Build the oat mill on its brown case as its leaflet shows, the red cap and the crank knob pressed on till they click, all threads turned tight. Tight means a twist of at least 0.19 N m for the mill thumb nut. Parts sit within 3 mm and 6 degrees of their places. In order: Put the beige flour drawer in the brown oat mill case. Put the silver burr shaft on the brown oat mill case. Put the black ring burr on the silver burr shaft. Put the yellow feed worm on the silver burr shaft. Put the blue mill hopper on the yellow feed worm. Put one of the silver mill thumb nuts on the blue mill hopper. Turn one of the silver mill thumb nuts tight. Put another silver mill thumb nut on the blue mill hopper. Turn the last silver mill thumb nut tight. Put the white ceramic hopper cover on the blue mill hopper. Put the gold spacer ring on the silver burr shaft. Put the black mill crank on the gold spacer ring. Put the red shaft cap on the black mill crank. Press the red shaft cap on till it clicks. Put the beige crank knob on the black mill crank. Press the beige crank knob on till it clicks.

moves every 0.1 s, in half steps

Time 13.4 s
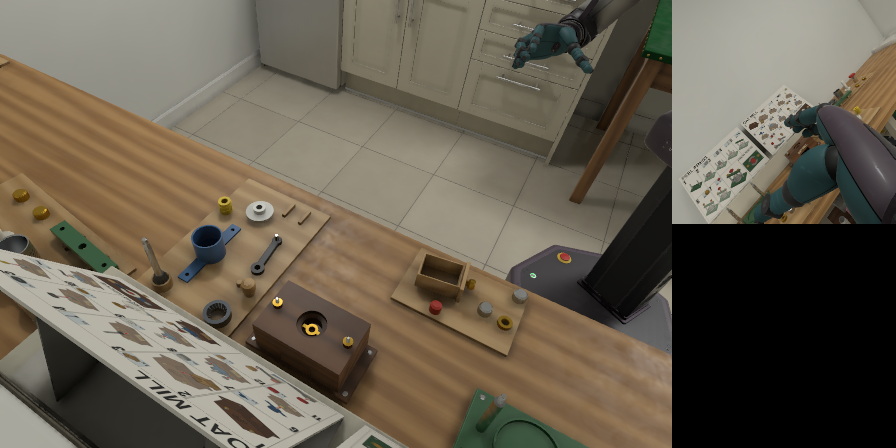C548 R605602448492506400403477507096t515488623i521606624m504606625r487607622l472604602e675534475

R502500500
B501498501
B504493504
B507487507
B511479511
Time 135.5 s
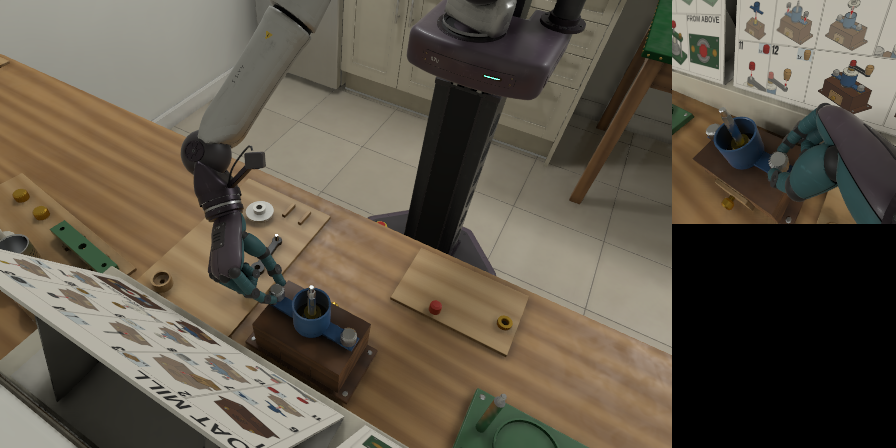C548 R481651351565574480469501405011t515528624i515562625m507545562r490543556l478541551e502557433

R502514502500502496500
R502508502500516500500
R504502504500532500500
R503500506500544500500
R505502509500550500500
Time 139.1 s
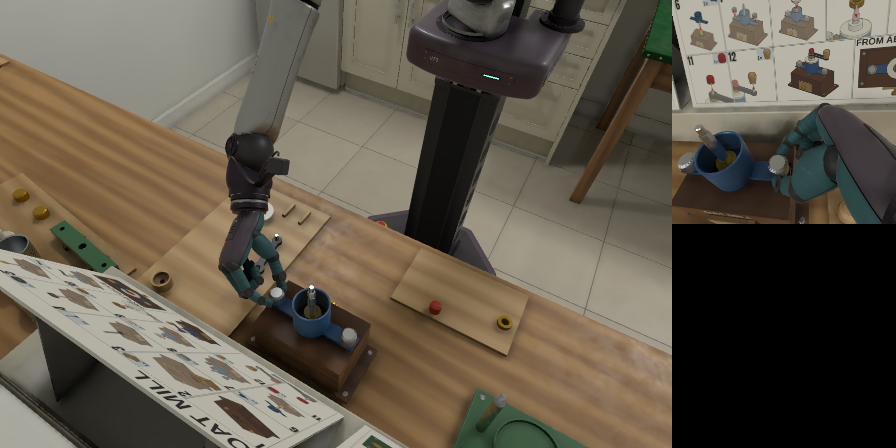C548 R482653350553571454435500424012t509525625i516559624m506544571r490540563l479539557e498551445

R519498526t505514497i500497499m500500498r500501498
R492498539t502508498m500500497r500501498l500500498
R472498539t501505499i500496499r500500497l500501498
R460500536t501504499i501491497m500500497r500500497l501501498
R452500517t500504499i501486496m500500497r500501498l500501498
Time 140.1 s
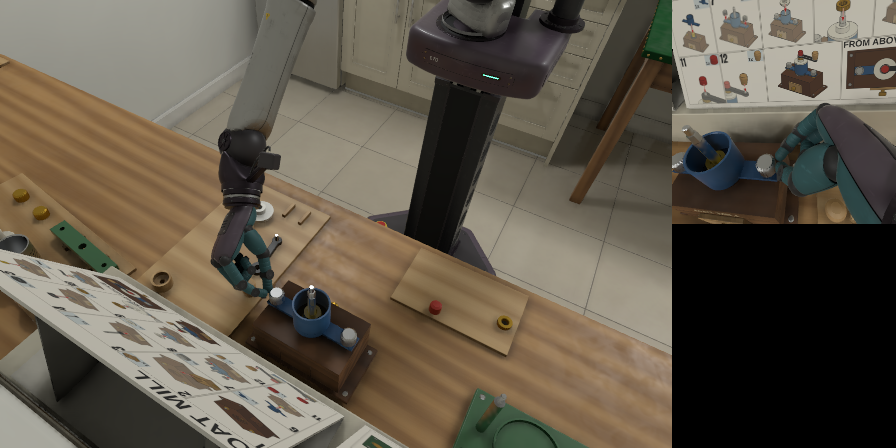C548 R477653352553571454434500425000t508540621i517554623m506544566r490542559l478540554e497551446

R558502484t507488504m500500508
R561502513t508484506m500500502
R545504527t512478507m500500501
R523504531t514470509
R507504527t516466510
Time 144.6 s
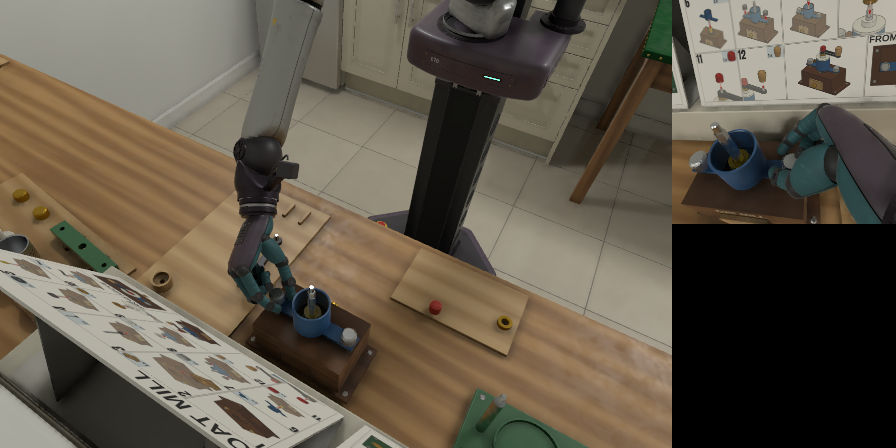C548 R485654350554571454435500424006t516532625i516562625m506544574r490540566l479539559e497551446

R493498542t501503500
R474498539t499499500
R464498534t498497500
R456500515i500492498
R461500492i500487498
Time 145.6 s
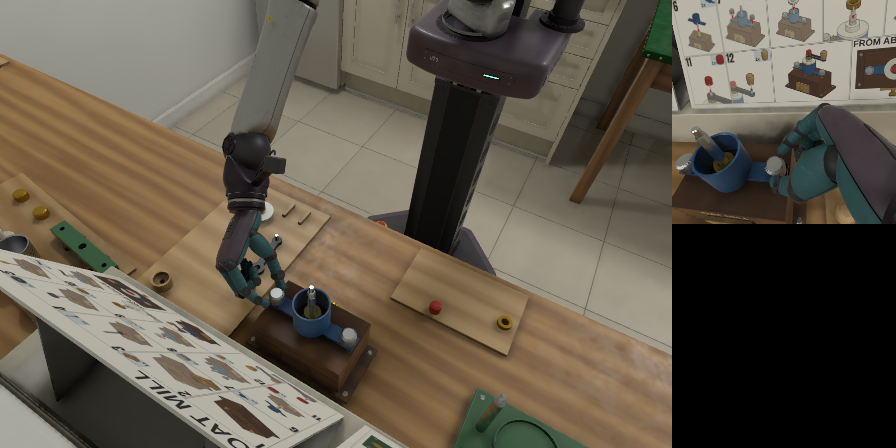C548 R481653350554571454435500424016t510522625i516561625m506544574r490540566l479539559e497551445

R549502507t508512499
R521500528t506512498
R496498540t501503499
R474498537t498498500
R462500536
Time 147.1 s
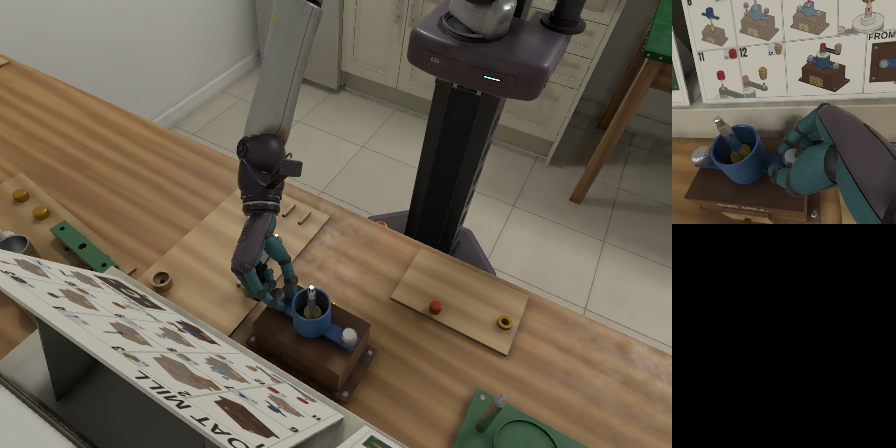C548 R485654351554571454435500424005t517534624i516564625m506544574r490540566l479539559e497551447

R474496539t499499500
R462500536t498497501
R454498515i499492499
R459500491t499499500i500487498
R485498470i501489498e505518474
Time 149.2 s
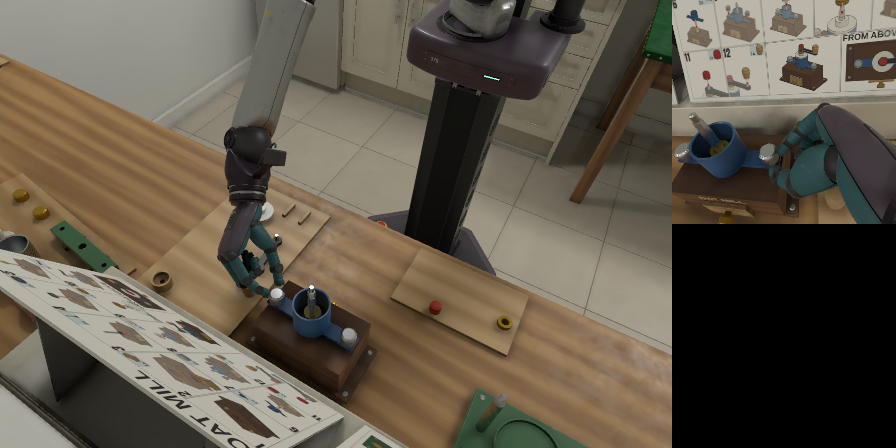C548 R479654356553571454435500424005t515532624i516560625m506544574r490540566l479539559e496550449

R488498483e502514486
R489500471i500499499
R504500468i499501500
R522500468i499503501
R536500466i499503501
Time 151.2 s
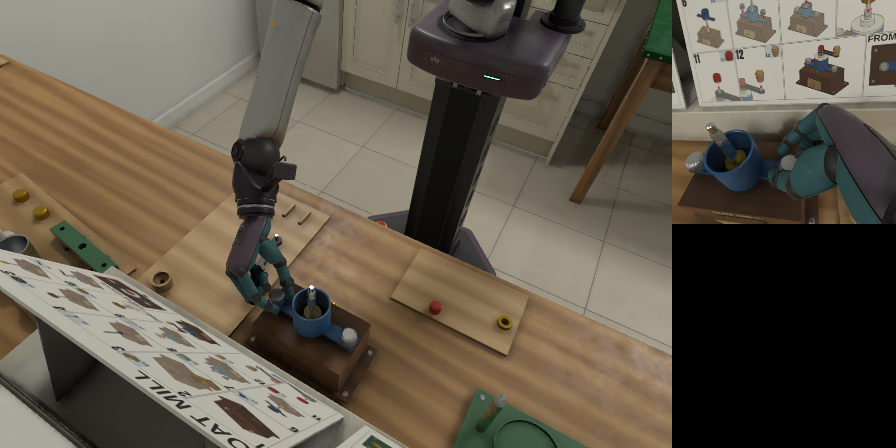C548 R483654349554571454435500424010t514528625i516561625m506544574r490540566l479539559e497552445

R506498537
R481498540t500501500
R468500537t498498501
R457500527
R455500505t499498500i500490498
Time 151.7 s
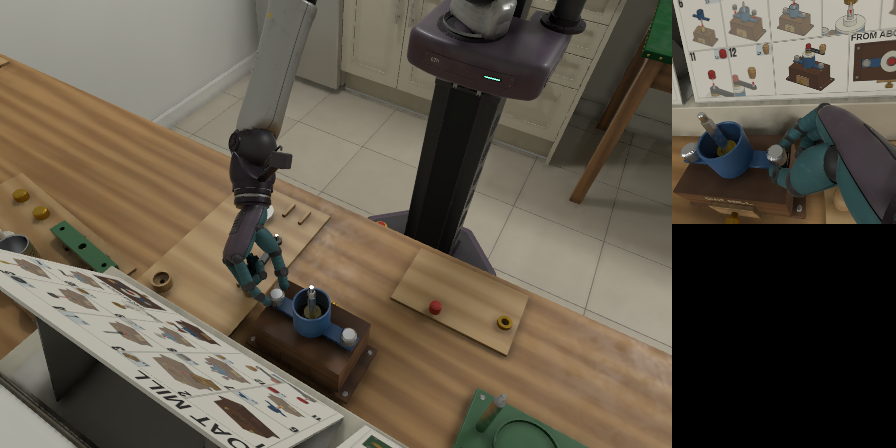C548 R480654355553571454435500424009t515532625i515568626m506544574r490540566l479539559e495551450

R472500481i500488498
R498500464
R520500464i499500500
R536498466i500502501e504508486
R547500475t504505500
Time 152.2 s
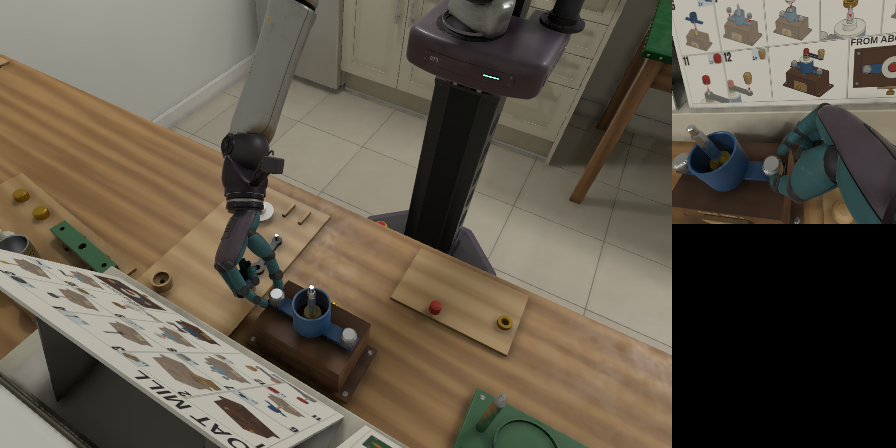C548 R480654351554571454435500424015t510522625i515562626m506544574r490540566l479539559e497552446

R551502496t506510499i500501500
R534500520t506513499
R506498537t503507499
R481498540t499500500
R468500539t499497500
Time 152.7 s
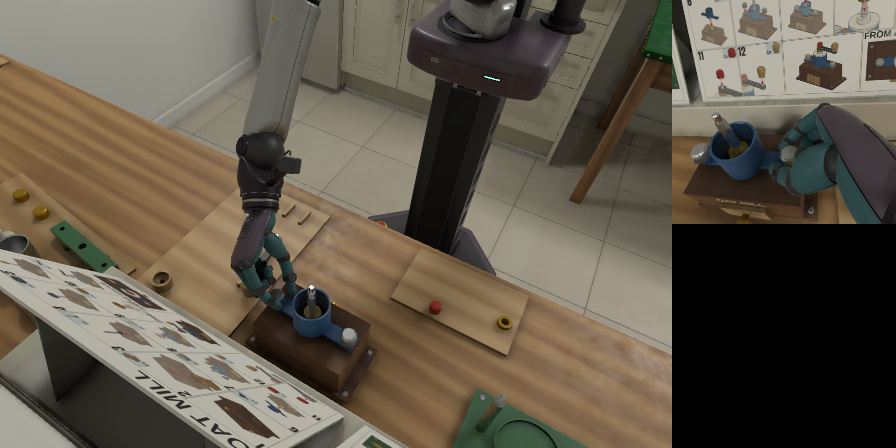C548 R484654352554571454435500424008t516534624i515569627m506544574r490540566l479539559e496551449

R459500528i500494499
R455500503t499498500i500489498
R472498479i500487497
R498498464
R520500464i500501500e504512482
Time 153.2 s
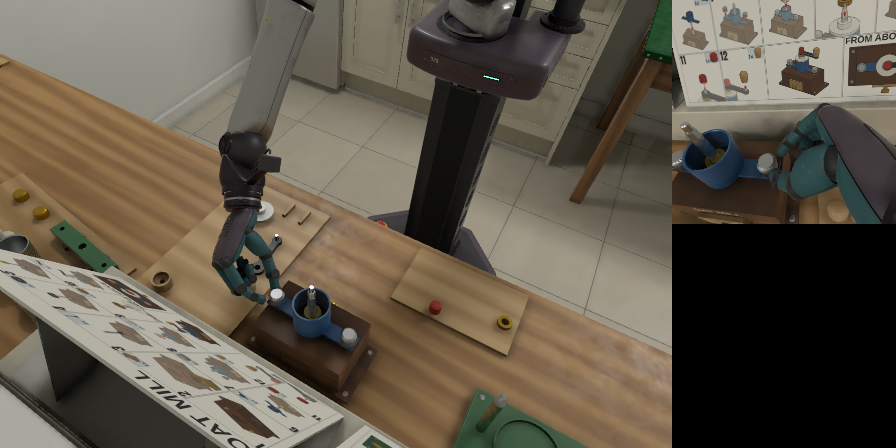C548 R477654352553571454435500424009t512527625i516559624m506544574r490540566l479539559e496552447

R536500466t501503500
R545500475t505506500
R551500498t508510499
R534498522t508513498
R506496539t503507499
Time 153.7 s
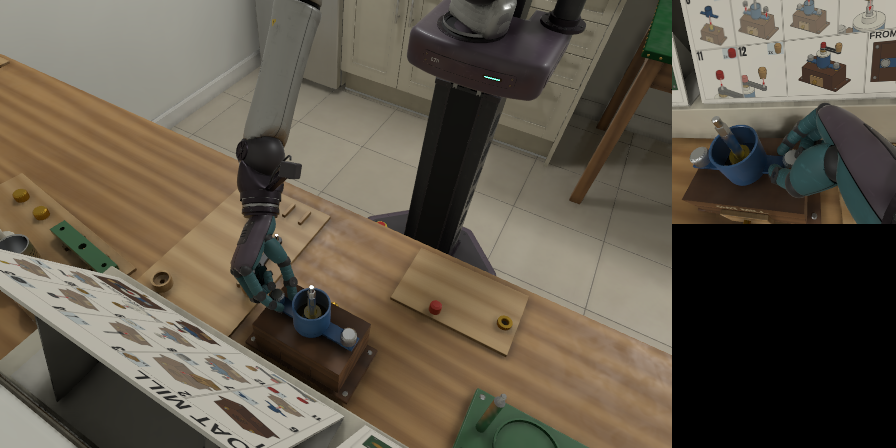C548 R485654351553571454435500424004t517533624i516562625m506544574r490540566l479539559e496552448

R480496538t499500500
R462500532t498497501
R459500528i500493499
Rt499498500i500489498
Ri500489498
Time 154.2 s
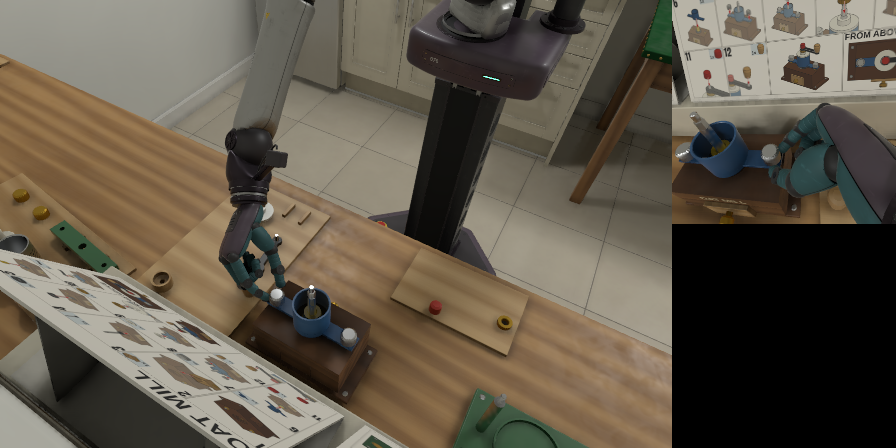C548 R479654356553571454435500424007t515531625i515564626m506544574r490540566l479539559e495551450

R500498504i501492498
hold
Ri500496499
R502500498i500497499
R493500489i500498499
R489498477
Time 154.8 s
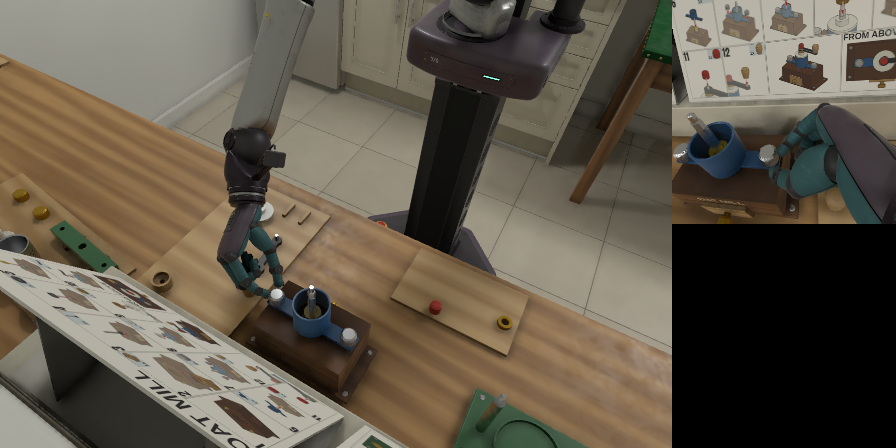C548 R479654355553571454435500424005t515531624i516559625m506544574r490540566l479539559e495551449

R497498470
R513498469i499502501e504510484
R529498471i499503501
R540500470t503505500i499503501
R544502485t506508499
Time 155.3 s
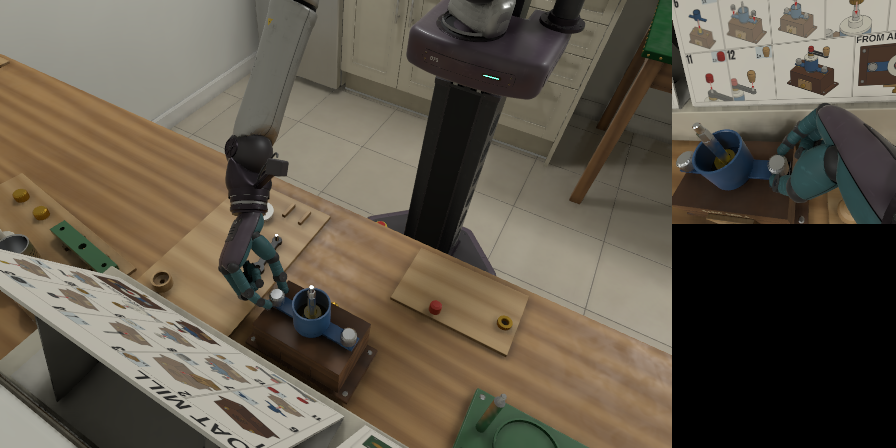C548 R481654350554571454435500424014t511523625i515561625m506544574r490540566l479539559e496553446

R540500506t507511499
R515498530t505510498i500501500
R492496537t500502500
R476498536t498498500
R464500532
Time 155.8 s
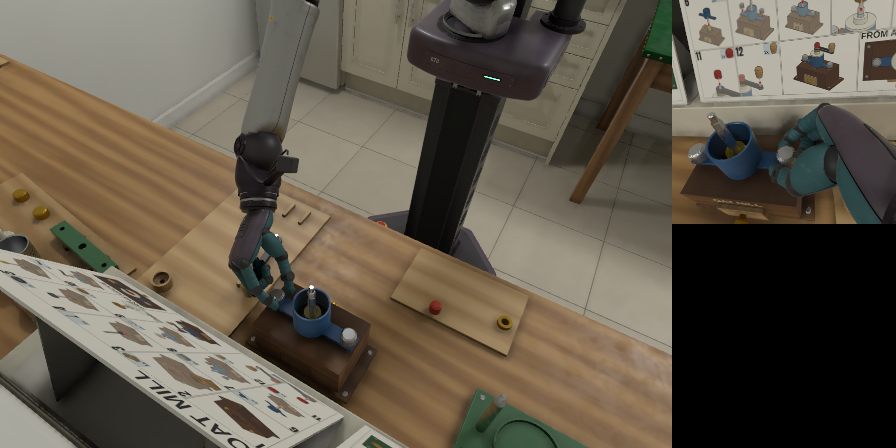C548 R484654352554571454435500424008t516533624i515569627m506544574r490540566l479539559e495551449

R460500516i500492498
R466500494i500489498
R489498473i501490498
R510500467i500498500e506510481
R528500469i499502500e503508488
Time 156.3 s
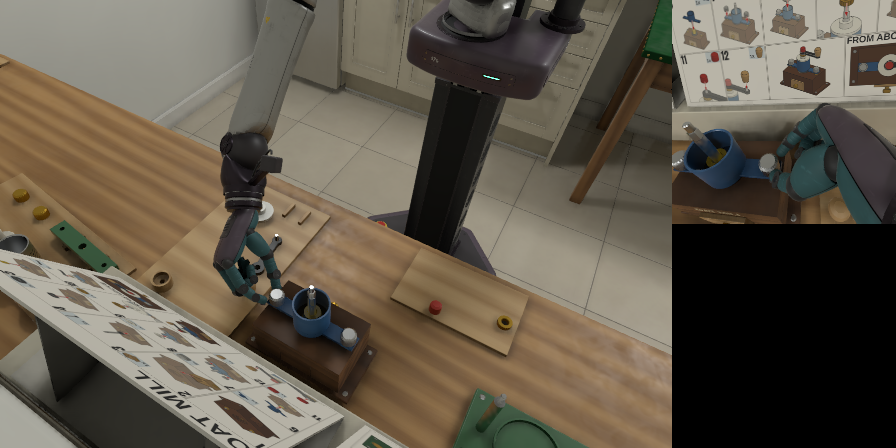C548 R478654352553571454435500424009t513528624i516559625m506544574r490540566l479539559e496552447

R538500470i500503501
R544502485t506507500
R540500504t507511499i500501500
R517498528t505511499
R494496538t500503500
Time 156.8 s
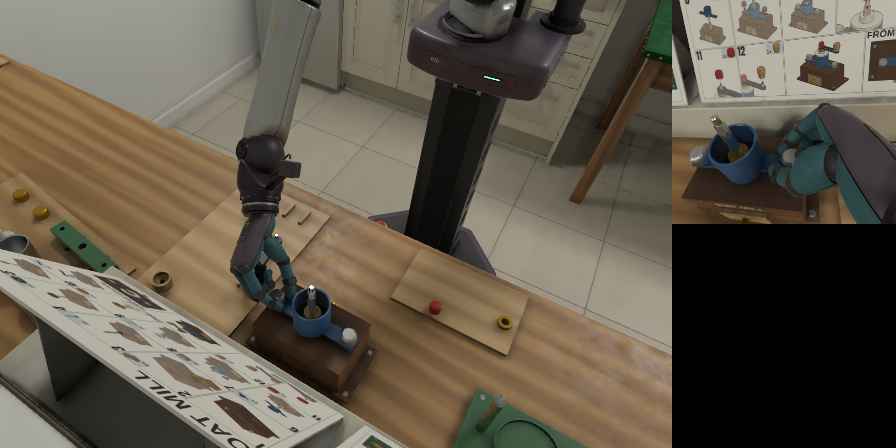C548 R485654351554571454435500424005t517534624i516564626m506544574r490540566l479539559e496552448

R476498536t499498500
R464500532t498497500
R460500516i500492499
R466500494i500489498
R489498475i501490498e505516476
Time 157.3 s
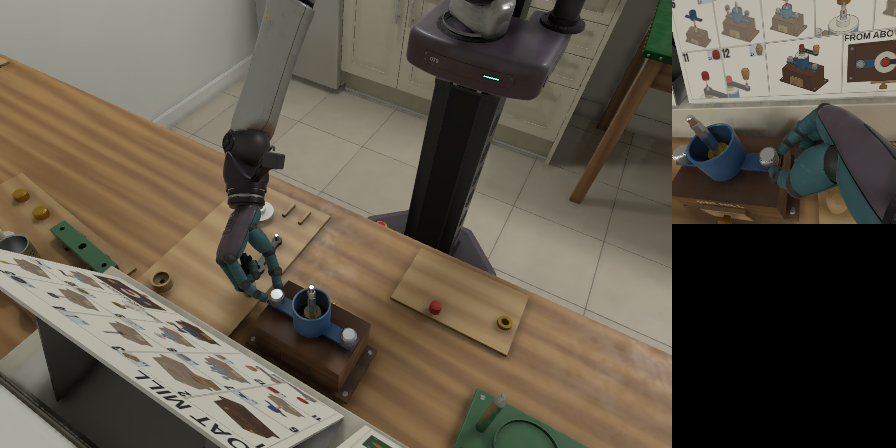C548 R478654355553571454435500424006t515532624i515563626m506544574r490540566l479539559e495552449

R510500467i500498499
R528498467i499502500
R538500468i499503501
R546500483t505506500
R542500507t507511499
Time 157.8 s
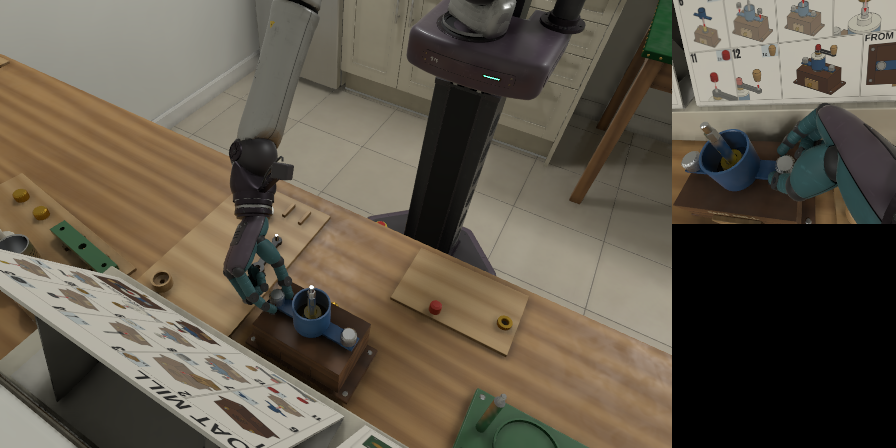C548 R483655349554571454435500424010t514528625i515562626m506544574r490540566l479539559e496553446

R517498528t505510498
R492498537t501503499
R472498533t499499500
R462500530t498497501e495502511
R469500527i501492498
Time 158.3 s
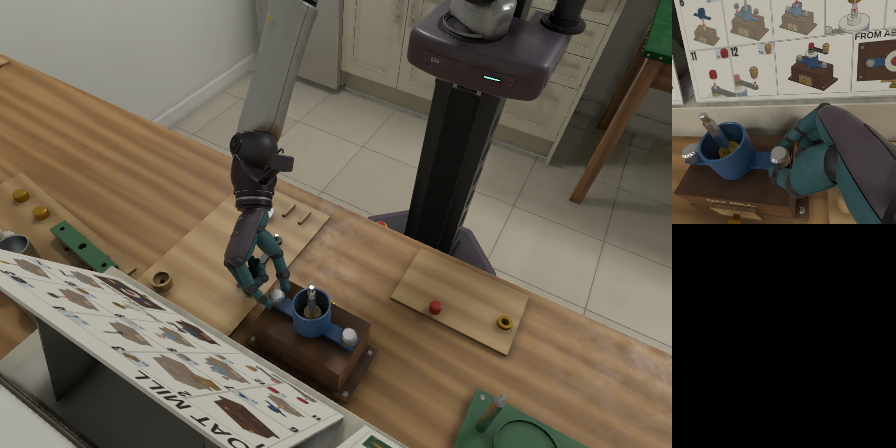C548 R481654354553571454435500424009t516532624i514569627m506544574r490540566l479539559e495551449

Ri501490497
Ri501491498
Ri501493498
R502500500
hold
Rt500494500i500503500
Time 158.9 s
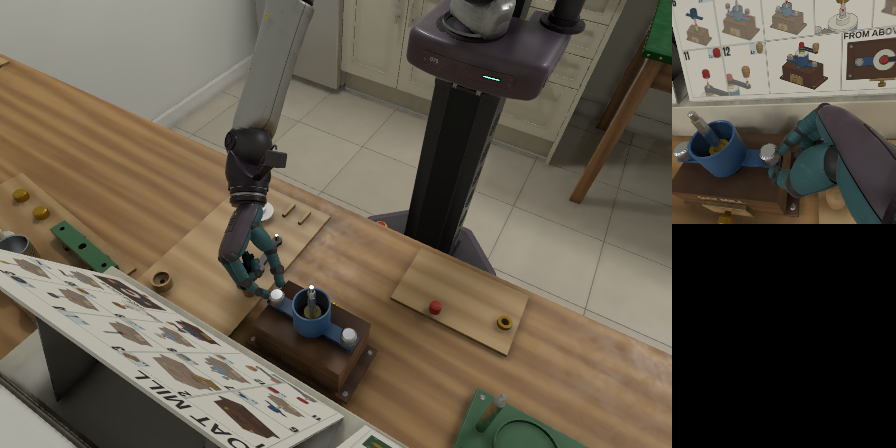C548 R479655356553571454435500424006t515531625i516561625m506544574r490540566l479539559e495552451

R504498500i500505500
Ri500506500
Ri500505500
Ri500504500
Ri499502501
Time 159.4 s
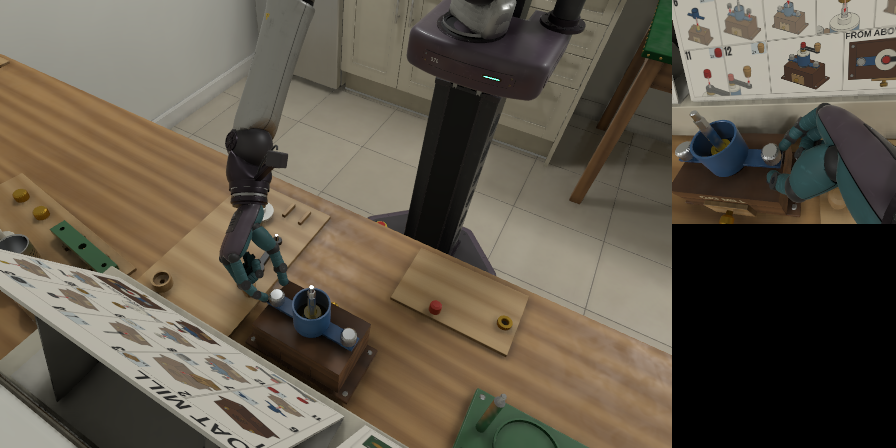C548 R480655355554571454435500424016t515525625i516569625m506544574r490540566l479539559e495552451

R500498498496494496500i499500501
R501500494493486489500
R501502488486472480500
R502504482483460472500
R504506482481456470500
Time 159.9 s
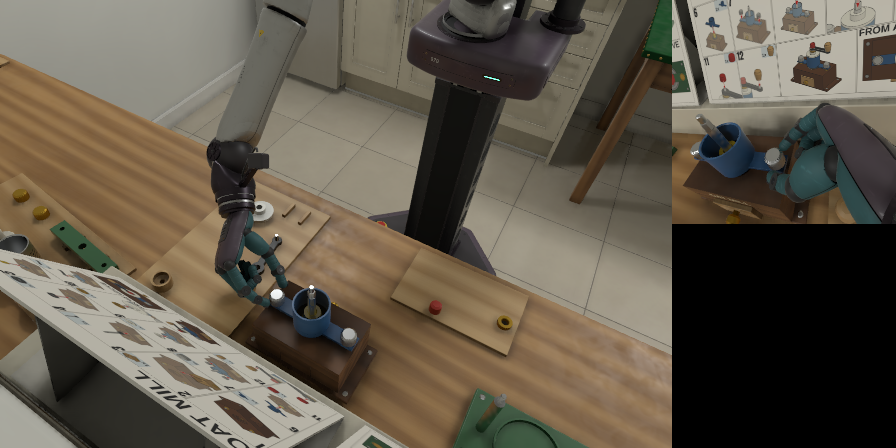C548 R480654353568561458447500415016t515525625i515568626m506544574r490540566l479539559e495558446

R506506485485462472500
R505504492488474481500t500506500i500494500
R504500496493486489500
Rt500506500i501493500
Rt500507498i501492498
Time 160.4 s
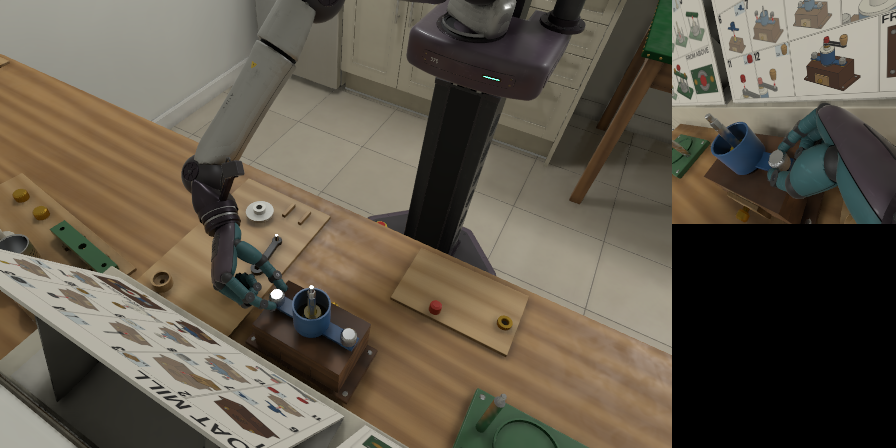C548 R481655352580550466461500408011t515528625i515565626m506544574r490540566l479539559e495572441

Rt502522493i504478492m500500498r500500498l500500498
Rt504535485i506466484m500500497r500500497
R502498502500510500500t505539481i507463480m500500497l501500497
R504498504500528500500t505539481i507462480m500500497r500500497
R505496507500544500500t505539481m500500497r500500497l501501498e480450554
R507498509500554500500i507463480m500500497r500500497l500500498
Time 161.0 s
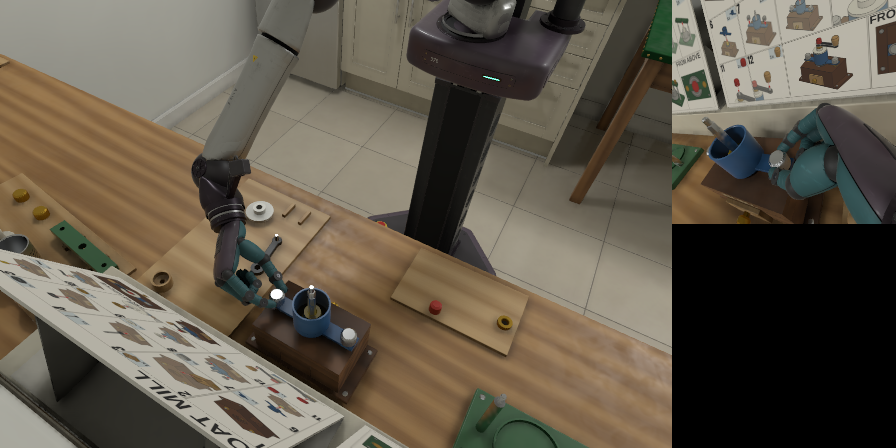C548 R481655352577550460454500411008t515530624i516562626m506544570r490540562l479539556e494568445

R507498509500558500500m500500497r500500497l500500498
R507498509500560500500
R507498507500558500500t506539481m500500497r500501497l500501498
R509498507500552500500
R511498505500548500500m500500497l500501498
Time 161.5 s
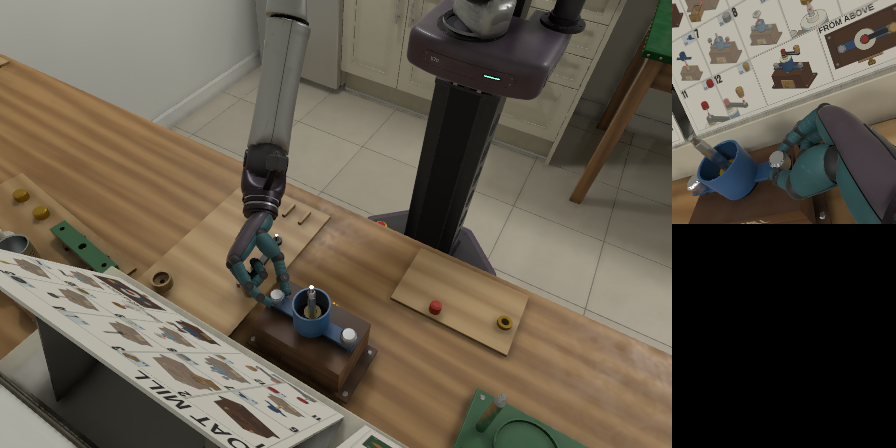C548 R481655352552550431420499440008t514530625i515562625m507544565r490541558l479540553e488566462

R512498503500548498500
R512498503502550500500m500501498r499501499l500501499
R508498505502540500500
R506500503502526502500
R502500502t508538482r500502499
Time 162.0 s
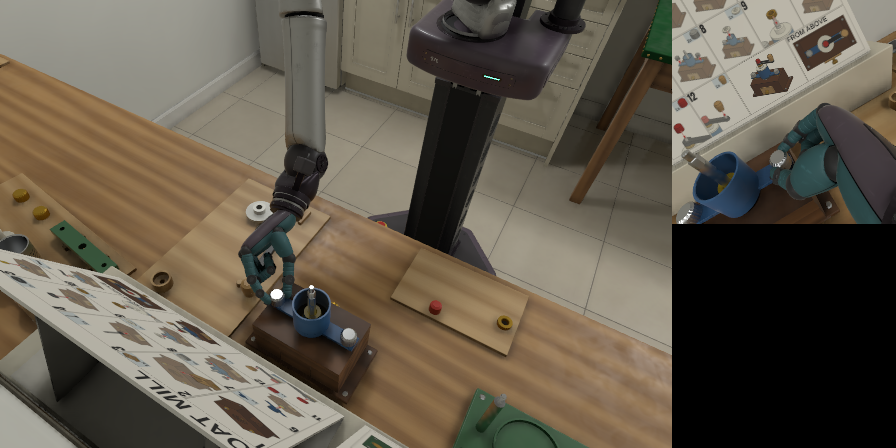C548 R482655352530550419406500465008t514531624i515563626m507545563r490542556l478541551e490561457

hold
hold
hold
Rt504526490i504474489
Rt501506498i501494498
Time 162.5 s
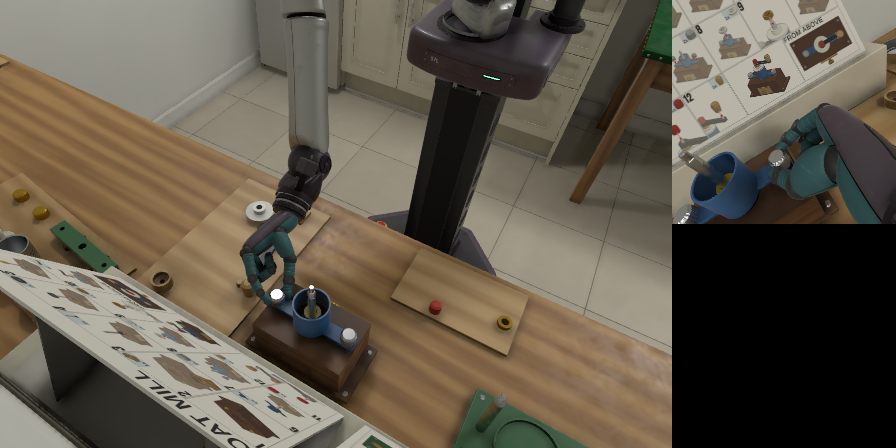C548 R481655353529550418406500467009t516530624i523563626m507545563r490543556l478542551e490561456

Rt499498500i497501500
Rt498497500i493503500
Rt500494500i497505500m500500501r500499501l500500501
Ri498505499m500499505r500498504
Rt501497500i499502499m500500506r500499503l501498505
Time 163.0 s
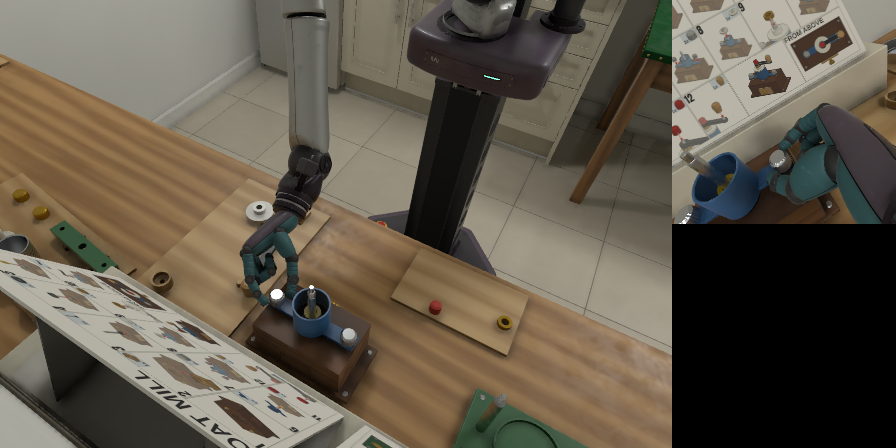C548 R482655352529550418406500467017t514524624i515569626m507545564r490542557l478542552e490561456

R502498502t501500500m500500506r500499506l500499503
R502498500500496500500t500501500r500499505l501497504
R500498500500480500500i500499500r500500504l501498503
R498498498500464500500t500501500m500500502r500500502l501499503
R494496499500458500500r500500502
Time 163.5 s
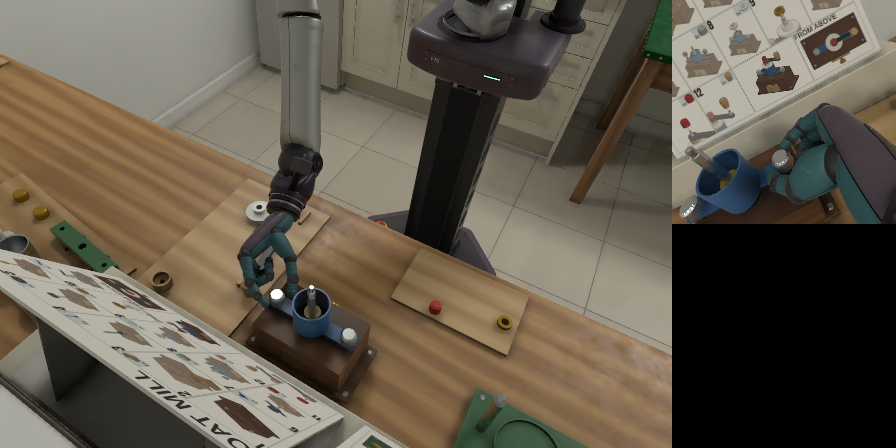C548 R482655352538550422410500456017t515525624i515569625m507544571r490541564l479538558e489563460

R492498501500458500500m500500502e479556558
R490498501500460502500m499500502l500500501e491530523
R490502499500462502500e507496473
R494502497500458500500m500500502e520474430
R497500494500444500500r500499501l500501501
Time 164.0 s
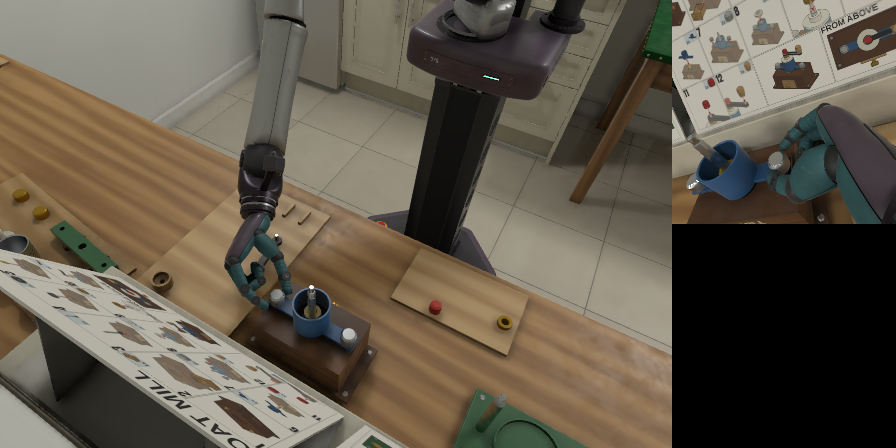C548 R481655352558550436426499433016t515525624i515569625m506544574r490541565l479538559e488567463

R497498492500428500500
R499498494502426500500m500500501
R500500498504438498500i500496500
R502500500504460498500
Ri500495500
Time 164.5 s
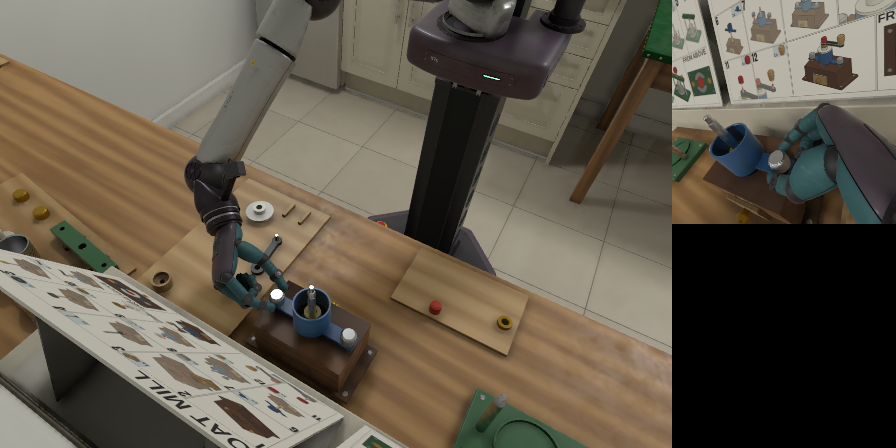C548 R481655352579550465460500408015t515525624i515565625m507544575r490540566l478539560e494572444

Ri500495500
Ri501495500
R502498502t500508499i501493498m500500499r500500499l500500499
Rt502521494i504480492m500500497r500500497l500500497
Rt504532488i506469485l501500497
